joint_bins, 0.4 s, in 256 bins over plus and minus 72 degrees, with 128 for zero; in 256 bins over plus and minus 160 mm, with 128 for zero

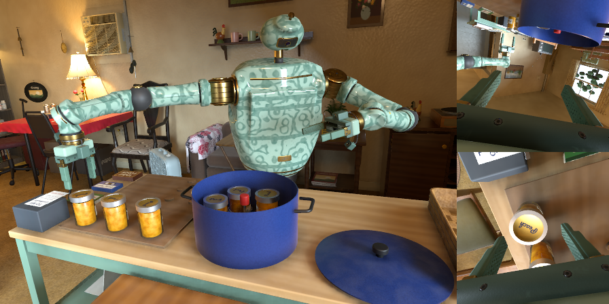R joints 100 89 -93 54 125 -106 -58, 330 -746 936, 0 0 -100, -83 56 0, 86. L joints 65 42 -62 115 120 -36 -34, 460 -18 1044, 9 -98 -17, 100 9 1, 96. Torso joints 278. Base. Camera 1352 -452 1282, -94 17 -28, 19 98 -5

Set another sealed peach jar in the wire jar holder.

127 127 127 125 129 129 126 200 128 128 128 128 128 128 128 223 128 128 128 128
